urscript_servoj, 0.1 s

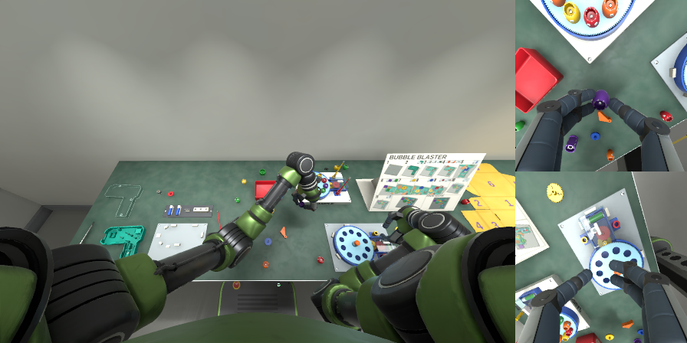R joints 58 -5 138 24 -98 153, 296 -483 914, 0 0 -100, -94 34 0, 24, tips 0 -21 145, 12 20 146, -12 20 146. L joints -43 27 88 42 -111 102, 423 -194 879, 3 0 -100, -74 -67 -2, 18, tips 0 19 145, 12 -17 147, -12 -16 147. Torso joints 569. Base. Head 0 54. Camera 105 -2 1565, 58 0 -81, 0 -100 0
servoj([1.0171, -0.0956, 2.4097, 0.4225, -1.7179, 2.6630]) # right
rq_move(207) # right
set_thumb([0.000, -0.021, 0.145]) # right
set_index([0.012, 0.020, 0.146]) # right
set_middle([-0.012, 0.020, 0.146]) # right
servoj([-0.7573, 0.4773, 1.5272, 0.7344, -1.9335, 1.7797]) # left
rq_move(219) # left
set_thumb([0.000, 0.019, 0.145]) # left
set_index([0.012, -0.017, 0.147]) # left
set_middle([-0.012, -0.016, 0.147]) # left
set_torso([0.569])
set_base([0.000, 0.000, 0.0000])
set_head([-0.0004, 0.9495])

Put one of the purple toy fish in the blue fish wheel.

servoj([1.0174, -0.0960, 2.4106, 0.4233, -1.7186, 2.6635]) # right
set_thumb([0.000, -0.022, 0.145]) # right
servoj([-0.8665, 0.6274, 1.2878, 0.7132, -1.9122, 1.9032]) # left
rq_move(249) # left
set_thumb([0.000, 0.014, 0.143]) # left
set_index([0.012, -0.012, 0.146]) # left
set_middle([-0.012, -0.012, 0.145]) # left
set_base([0.000, 0.000, -0.0001])
